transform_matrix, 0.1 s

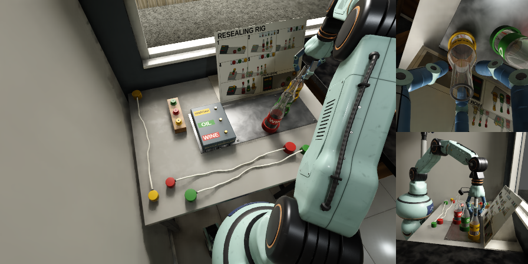R 498 -406 161, 0 0 -100, 0 100 0, 41, tips 0 -29 147, 25 14 146, -24 14 146. Base. Head -17 59. Camera 35 191 698, 49 -15 -86, -29 -96 0
matrix: -1.000 -0.001 -0.002 0.498 0.000 1.000 -0.005 -0.406 0.002 -0.005 -1.000 0.161; gripper: 0.041; thumb: 0.000 -0.029 0.147; index: 0.025 0.014 0.146; middle: -0.024 0.014 0.146
base: 0.000 0.000 0.000
head: -0.289 1.029

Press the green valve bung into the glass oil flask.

matrix: -1.000 0.000 -0.002 0.498 0.000 1.000 -0.005 -0.406 0.002 -0.005 -1.000 0.178; thumb: 0.000 -0.028 0.147
